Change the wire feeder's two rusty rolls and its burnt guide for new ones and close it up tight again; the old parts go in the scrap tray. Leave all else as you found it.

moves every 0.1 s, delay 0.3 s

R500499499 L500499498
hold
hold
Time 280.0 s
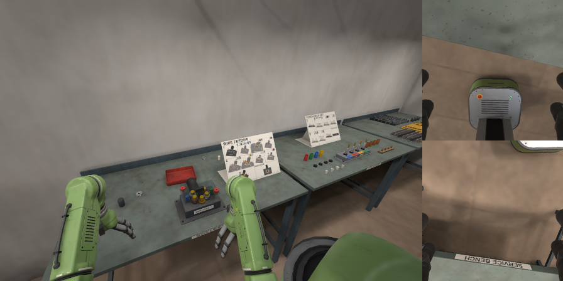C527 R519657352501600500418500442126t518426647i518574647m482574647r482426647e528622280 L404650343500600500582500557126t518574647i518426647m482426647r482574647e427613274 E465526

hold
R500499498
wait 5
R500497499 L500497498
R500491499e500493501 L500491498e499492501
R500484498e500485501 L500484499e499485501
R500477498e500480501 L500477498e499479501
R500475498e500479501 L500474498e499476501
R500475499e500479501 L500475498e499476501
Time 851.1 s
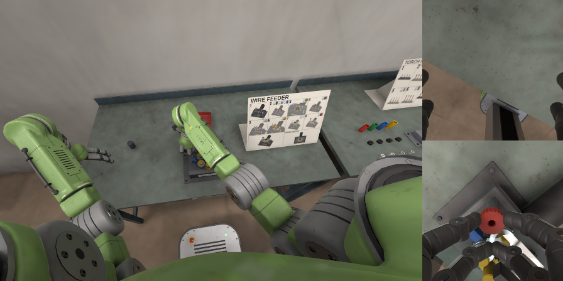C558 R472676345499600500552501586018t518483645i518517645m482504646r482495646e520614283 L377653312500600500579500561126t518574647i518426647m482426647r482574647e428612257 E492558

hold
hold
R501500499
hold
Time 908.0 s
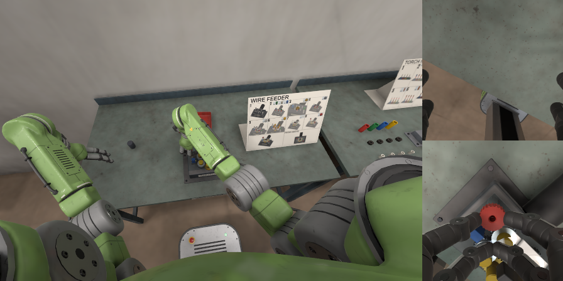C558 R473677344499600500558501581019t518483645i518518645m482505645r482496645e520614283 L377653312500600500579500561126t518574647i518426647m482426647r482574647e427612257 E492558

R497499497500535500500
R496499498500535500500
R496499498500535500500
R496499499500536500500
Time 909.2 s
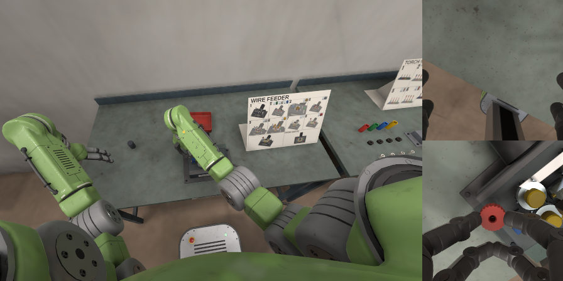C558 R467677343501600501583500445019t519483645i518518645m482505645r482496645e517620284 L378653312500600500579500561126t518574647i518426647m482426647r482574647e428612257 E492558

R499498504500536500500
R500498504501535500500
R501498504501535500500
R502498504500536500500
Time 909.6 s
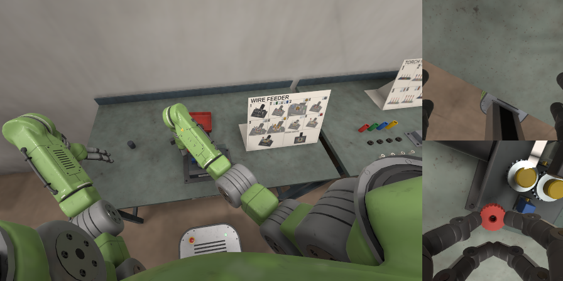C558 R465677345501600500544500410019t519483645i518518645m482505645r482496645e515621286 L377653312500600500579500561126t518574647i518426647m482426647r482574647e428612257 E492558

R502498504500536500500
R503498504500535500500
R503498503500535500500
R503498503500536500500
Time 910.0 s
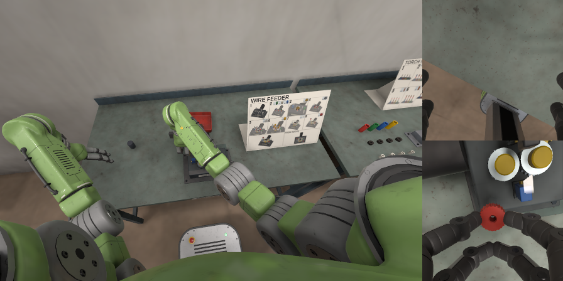C558 R465677347501600500492500400019t519483645i518518645m482505645r482496645e514622287 L378653312500600500579500561126t518574647i518426647m482426647r482574647e428612257 E492558

R504498503500536500500
R505498502500535500500
R505498502500535500500i501454468
R505498501500535500500
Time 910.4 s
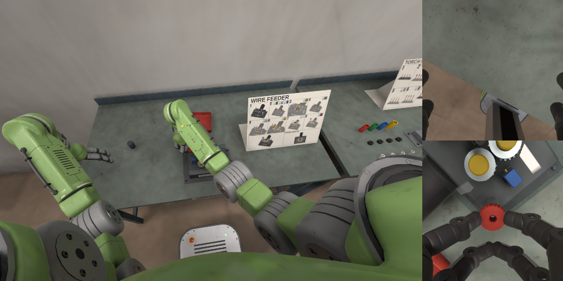C558 R466677350501600500442500418019t519483645i518518645m482505645r482496645e513623289 L377653312500600500579500561126t518574647i518426647m482426647r482574647e428612257 E492558

R506499501500536500500t499533480i501454468
R506499500500536500500i501454468
R506498499500535500500i501454468 L501499499
R505498499500535500500i501454468
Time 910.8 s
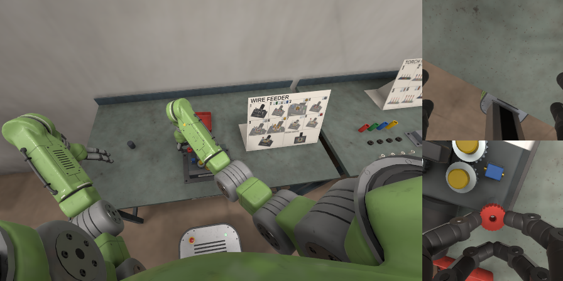C558 R468677351501600499409500459019t519483645i518518645m482505645r482496645e514624290 L377653312500600500579500561126t518574647i518426647m482426647r482574647e428612257 E492558

R505498499500535500500i501454468
R505498498500535500500
R505498497500536500500
R505498497500536500500
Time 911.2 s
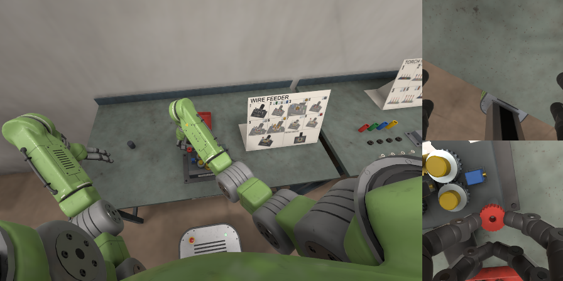C558 R470677351500600499401501511019t517483645i518518645m482505645r482496645e515626290 L377653312500600500579500561126t518574647i518426647m482426647r482574647e427612257 E492558

R505498496500534500500
R503498496500528500500
R502499496500520501500
R501499497500511501500
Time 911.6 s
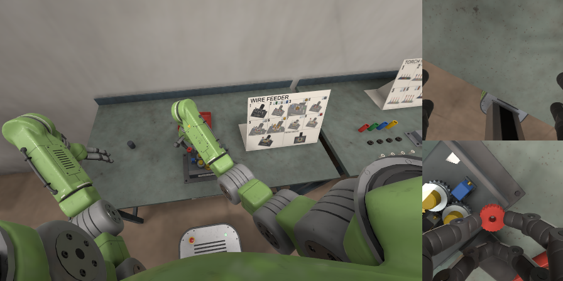C558 R472677350500600499420501560019t517483645i518518645m482505645r482496645e516628289 L377653312500600500579500561126t518574647i518426647m482426647r482574647e427612257 E492558

hold
hold
Rt501526487i501462478m500464474r500536474
Rt500509496i500486495m500486493r500514493
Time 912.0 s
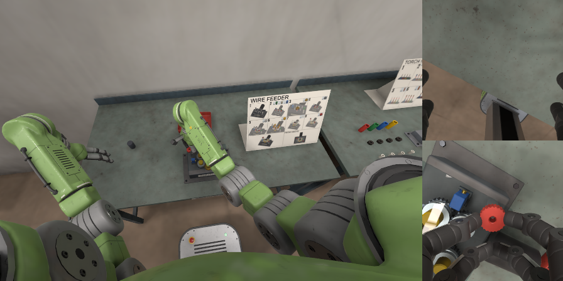C558 R473677349499600499438500578019t517483645i518518645m482505645r482496645e517629288 L377653312500600500579500561126t518574647i518426647m482426647r482574647e427612257 E492558

Rt500499500i500500501m500500501r500500501
Rt500499500i500501500m500501500r500499500
Rt500499500i500502500m500501499r500499499
Rt500499500m500501499r500499499
R501499499t500495500i500505500m500506500r500494500
Rt501490500i500509500m500515500r500485500
Rt501492501i500507501m500516501r500483501
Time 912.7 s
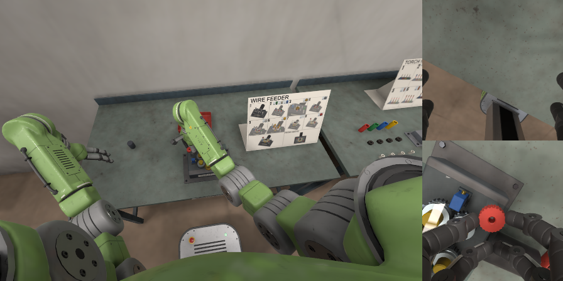C558 R472677349499600499437500578024t517480646i518520646m482507646r482493646e517629288 L377653312500600500579500561126t518574647i518426647m482426647r482574647e427612257 E492558

Rt501497501i500503501m500512501
Rt501502500i500499500
Rt500504500i500498500m500503500r500497500
R501499499500499500500
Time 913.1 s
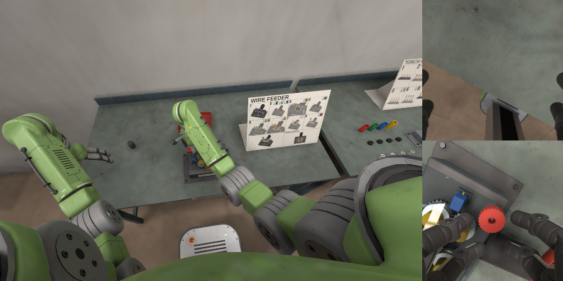C558 R472677349499600499437500578040t518471646i518527646m482519646r482481646e517629288 L377653312500600500579500561126t518574647i518426647m482426647r482574647e427612257 E492558

R501500500500492500500t500501500
R500500501500485500500
R499499502500476500500
R497499502500468500500
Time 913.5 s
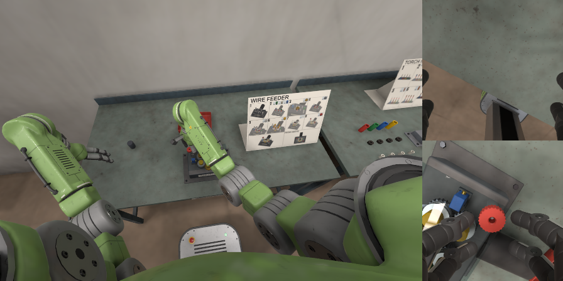C558 R473677349499600499437501578036t518474646i518526647m482525647r482475647e517629288 L377653312500600500579500561126t518574647i518426647m482426647r482574647e427612257 E492558

R496499502500465500500
R496499502500465500500e497491503
R496499501500465500500
R496499500500465500500
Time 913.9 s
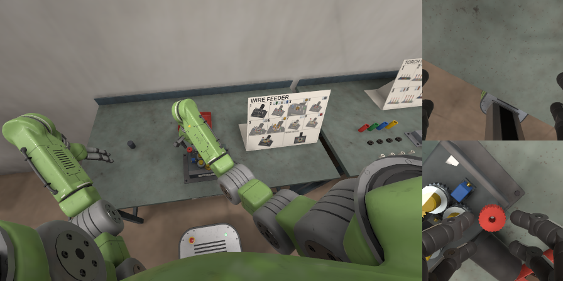C558 R472677350500600498414501552036t518474646i518526647m482526647r482474647e516628289 L377653312500600500579500561126t518574647i518426647m482426647r482574647e427612257 E492558

R496499499500465501500
R495499498501465501500
R496500497500465500500
R496499498500465500500
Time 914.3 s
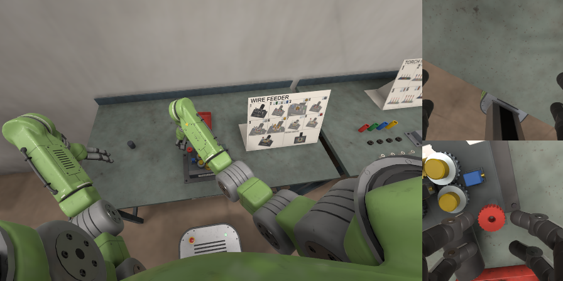C558 R469677351501600498400501501036t518474646i518526647m482526647r482474647e515625291 L377653312500600500579500561126t518574647i518426647m482426647r482574647e427612257 E492558

R496498497500465500500
R497499496500465500500
R497499495500465500500
R498499494500464501500
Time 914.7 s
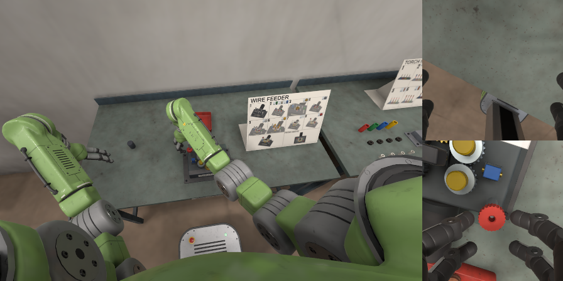C558 R467677351501600499413500450036t518474646i518526647m482526647r482474647e514623291 L377653312500600500579500561126t518574647i518426647m482426647r482574647e427612257 E492558

R499499494500464501500
R500500493500465500500
R500500493501465500500
R500501493500465500500
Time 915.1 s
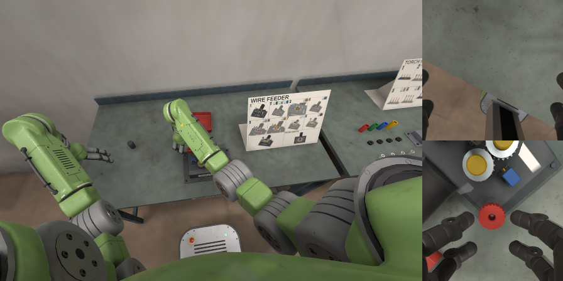C558 R465676350501600499451500413036t518474646i518526647m482526647r482474647e513622290 L377653312500600500579500561126t518574647i518426647m482426647r482574647e428612257 E492558

R501500493500465500500
R502498494500465500500
R504498494500465500500
R504498494500465500500
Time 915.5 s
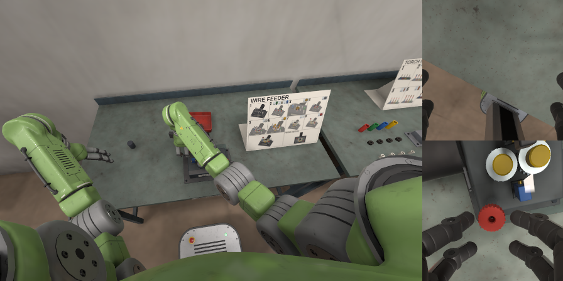C558 R465677347501600500502500400036t518474646i518526647m482526647r482474647e514621288 L377653312500600500579500561126t518574647i518426647m482426647r482574647e427612257 E492558

R504499494500465500500
R505499495500465500500
R505499495500465500500
R506500495500465500500
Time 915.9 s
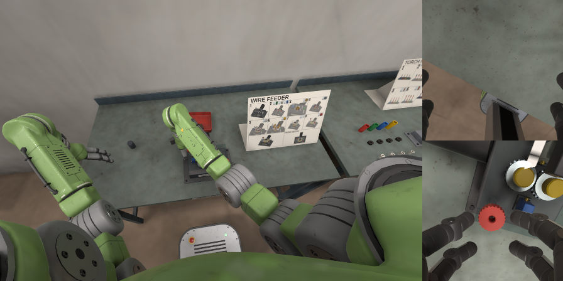C558 R465676345501600501552500415036t518474646i518526647m482526647r482474647e515621286 L377653312500600500579500561126t518574647i518426647m482426647r482574647e427612257 E492558

R506500496500465500500
R506500498500465500500
R506500499500465500500e503493499
R507500500500464500500
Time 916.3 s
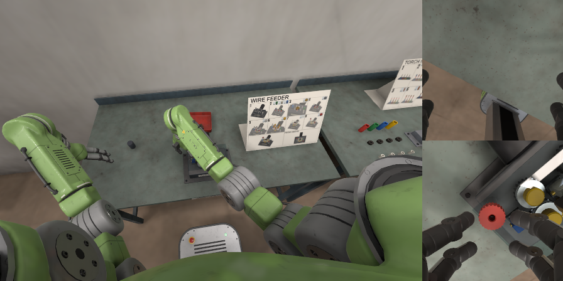C558 R467676343500600501588500453036t518474646i518526647m482526647r482474647e517620284 L377653312500600500579500561126t518574647i518426647m482426647r482574647e427612257 E492558

R507499500500465500500
R507499500500465500500
R506499501500465500500
R506500501500465500500
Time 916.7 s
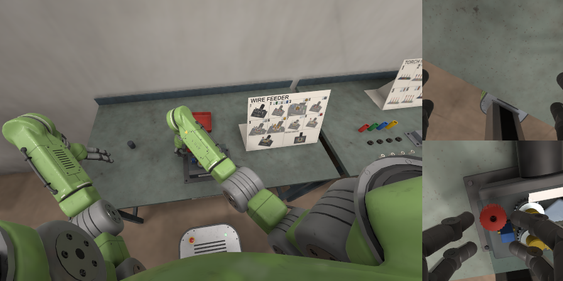C558 R469677343500600501600500505036t518474646i518526647m482526647r482474647e518618282 L377653312500600500579500561126t518574647i518426647m482426647r482574647e427612257 E492558

R506499502500465500500
R506500503500466500500
R504499503500472500500
R503499501500480500500
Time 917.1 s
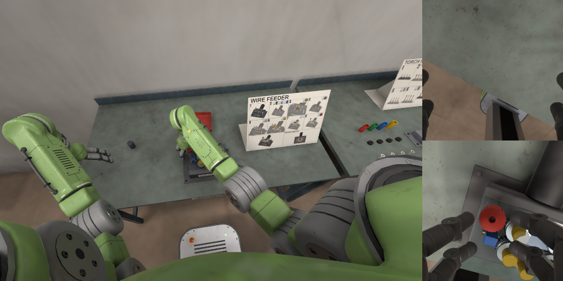C558 R471677343499600501584500554036t518474646i518526647m482526647r482474647e520616282 L377653312500600500579500561126t518574647i518426647m482426647r482574647e427612257 E492558

R501498500500489500500
hold
hold
hold
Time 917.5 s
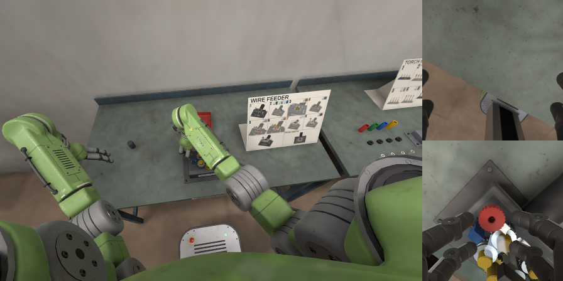C558 R473677345499600501554500584036t518474646i518526647m482526647r482474647e520615283 L377653312500600500579500561126t518574647i518426647m482426647r482574647e427612257 E492558

Rt500505500i500495500m500495500r500505500
R502500499
Rt500505500i500495500m500495500r500505500
Rt500505500i500495500m500495500r500505500
Rt500504500i500495500m500495500r500505500
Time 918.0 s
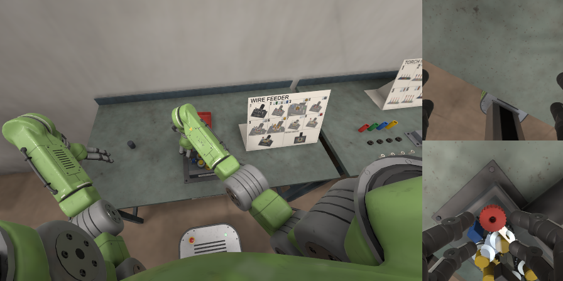C558 R473676345499600500552500586034t518475646i518525647m482525647r482475647e520614283 L377653312500600500579500561126t518574647i518426647m482426647r482574647e427612257 E492558

Rt500499500i500494500m500495500r500505500
Rt500499500i500499500m500495500r500505500
R501500499i500500499m500495500r500505500
Rm500495500r500505500
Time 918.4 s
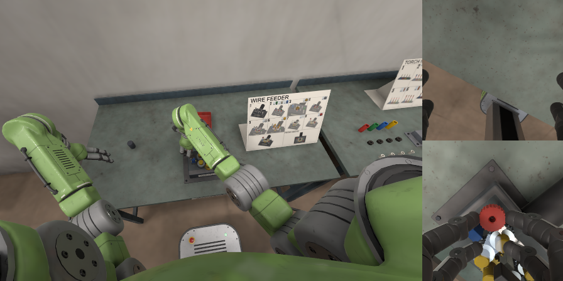C558 R473677345499600500552500586024t518481647i518520647m482518647r482482647e520615283 L377653312500600500579500561126t518574647i518426647m482426647r482574647e427612257 E492558

Rm500495500r500505500
Rm500495500r500505500
Rm500495500r500505500
Rm500495500r500505500
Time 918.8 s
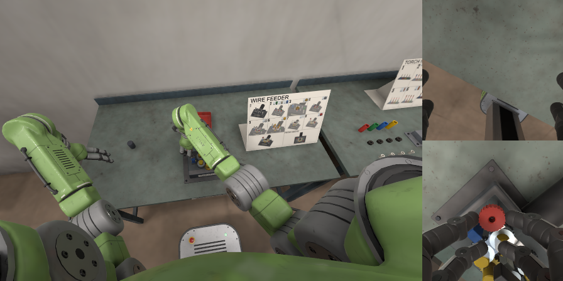C558 R473677345499600500552500586025t518479647i518520647m482513647r482487647e520615283 L377653312500600500579500561126t518574647i518426647m482426647r482574647e427612257 E492558

Rt500508497i500489496m500490495r500510495
Rt500522490i500469485m500472482r500528482
Rt500533482i500455471m500459466r500541466
Rt500535480i500453467m500457463r500543463
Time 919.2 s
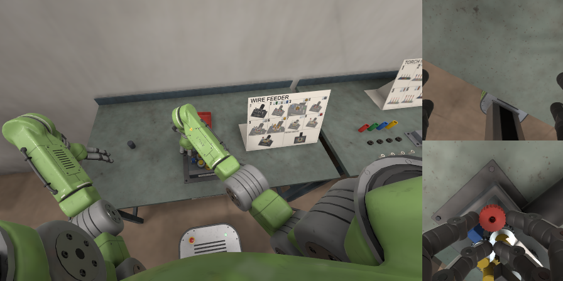C558 R473677345499600500552500586025t518480647i518520647m482507647r482493647e520615283 L377653312500600500579500561126t518574647i518426647m482426647r482574647e427612257 E492558

Ri500453467
Rt500534480
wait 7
R501498500
hold
hold
R500497499500507501500
R500497498500515501500
R499497498500517500500
R499497498501517500500
